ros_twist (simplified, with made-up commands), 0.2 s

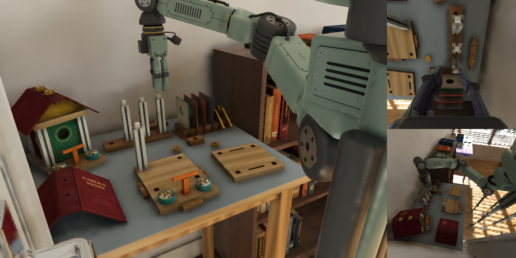R 818 86 190, -1 0 -100, 100 -1 -1, 42. Base. Camera -29 385 432, 82 -40 -41, -46 -89 -4

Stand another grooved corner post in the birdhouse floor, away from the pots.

twist: {linear: {x: 0.039, y: -0.007, z: -0.122}, angular: {x: 0.00, y: 0.00, z: 0.00}}
gripper: {position: 0.042}
cmd_vel: {linear: {x: 0.000, y: 0.000}, angular: {z: 0.00}}
